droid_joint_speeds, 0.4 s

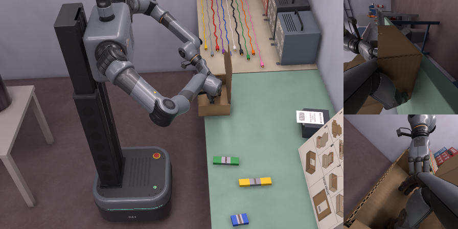R joints 50 51 -74 108 75 -39 -30, 491 -21 819, 12 2 -99, 1 100 2, 74, tips 17 1 123, 28 91 125, 6 92 124, -17 92 121. L joints 20 63 -52 105 -128 8 122, 514 120 830, 79 1 -62, -4 100 -3, 16, tips 17 -30 123, 25 -63 124, 6 -63 125, -14 -64 121. Torso joints 684. Base. Camera 411 -1507 2181, -6 72 -69, 100 2 -7

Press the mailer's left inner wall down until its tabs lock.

[0.00, 0.00, 0.00, 0.01, -0.01, 0.00, 0.01, 0.24, 0.000, 0.000, 0.000, 0.000, 0.000, 0.000, 0.000, 0.000, 0.000, 0.000, 0.000, 0.000, 0.30, 0.14, -0.31, -0.01, 0.17, -0.17, 0.08, 0.62, 0.000, 0.025, 0.000, 0.004, -0.026, 0.000, 0.000, -0.025, 0.001, -0.003, -0.026, 0.000, 0.000, 0.000, 0.000, 0.000]
